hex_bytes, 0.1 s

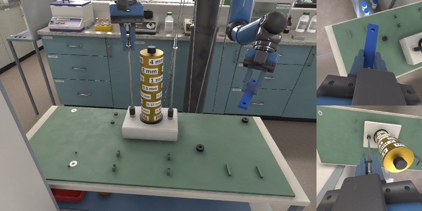R -91 203 645, 0 100 0, 97 0 22, 15. L 309 316 580, -30 82 -49, -85 0 52, 27. Base. Camera 547, 1 56 83, 100 -2 0

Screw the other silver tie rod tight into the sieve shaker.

803803801800800851AEC800800800800800800FFF800800800
